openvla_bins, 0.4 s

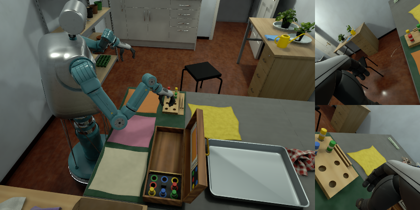R 55 -6 1236, -1 76 65, 99 -7 10, 28, tips 15 25 124, 21 68 125, 4 68 125. L -220 -350 1466, 7 72 69, -91 33 -25, 70, tips 15 -4 125, 21 -89 126, 4 -89 125. Base. Camera 927, 0 -75 -66

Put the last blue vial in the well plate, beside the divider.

137 83 182 128 128 128 74 128 128 128 128 128 128 128 128 128 128 128 128 128 128 128 186 128 128 128 128 128 128 128 128 128 128 128 128
